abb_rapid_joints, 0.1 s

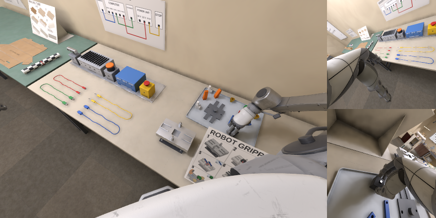R joints 21 86 -75 83 -39 55 43, 341 -502 39, 0 0 -100, -21 98 0, 30, tips 15 29 134, 26 74 135, 7 75 135, -11 43 65. L joints 3 76 8 144 62 -85 51, 473 398 373, 0 0 -100, -100 0 0, 104, tips 9 10 133, 25 -112 135, 6 -113 135, -11 -113 131. Torso joints 842. Base. Camera 123 -23 731, 56 -18 -81, -30 -95 0
T_ROB_R: MoveAbsJ [20.8,85.6,-74.8,82.5,-39.0,54.9,43.0], vmax, fine, tool0;
T_ROB_R: g_MoveTo 29.6;
T_ROB_R: Set_thumb [15.0,28.7,133.6];
T_ROB_R: Set_index [26.3,74.4,135.1];
T_ROB_R: Set_middle [7.3,74.7,134.6];
T_ROB_R: Set_ring [-10.8,43.4,65.1];
T_ROB_L: MoveAbsJ [3.4,76.3,8.2,144.1,61.5,-85.0,51.3], vmax, fine, tool0;
T_ROB_L: g_MoveTo 103.7;
T_ROB_L: Set_thumb [8.8,9.9,133.1];
T_ROB_L: Set_index [24.9,-112.4,134.9];
T_ROB_L: Set_middle [6.5,-112.6,135.3];
T_ROB_L: Set_ring [-11.3,-113.2,131.3];
Set_torso [842.2];
Set_base [0.0,0.0,0.0];

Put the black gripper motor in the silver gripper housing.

T_ROB_R: MoveAbsJ [20.9,85.7,-74.8,82.7,-39.0,54.9,43.1], vmax, fine, tool0;
T_ROB_R: g_MoveTo 14.7;
T_ROB_R: Set_thumb [18.5,64.3,119.6];
T_ROB_R: Set_index [23.3,55.4,129.6];
T_ROB_R: Set_middle [6.3,55.7,128.1];
T_ROB_R: Set_ring [-10.8,44.5,62.1];
